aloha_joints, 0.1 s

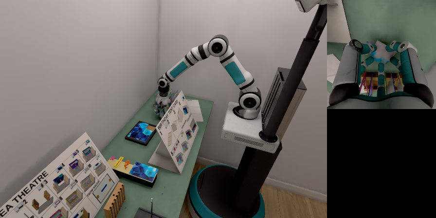R joints -1 35 103 0 42 49, 596 6 45, 0 0 -100, 66 -75 0, 47, tips 0 -31 145, 29 -10 146, 19 26 146, -19 24 146, -27 -9 146. Torso joints 637. Base. Camera 195 1098 841, 28 -79 -55, -93 -37 4
[-0.009, 0.608, 1.799, 0.003, 0.730, 0.860, 0.29, 0.000, -0.031, 0.145, 0.029, -0.010, 0.146, 0.019, 0.026, 0.146, -0.019, 0.024, 0.146, -0.027, -0.009, 0.146, 0.637, 0.000, 0.000, 0.000]

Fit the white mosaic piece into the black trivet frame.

[-0.008, 0.599, 1.801, 0.003, 0.739, 0.859, 0.20, 0.000, -0.027, 0.144, 0.019, -0.006, 0.142, 0.013, 0.018, 0.142, -0.012, 0.018, 0.142, -0.018, -0.006, 0.141, 0.637, 0.000, 0.000, 0.000]
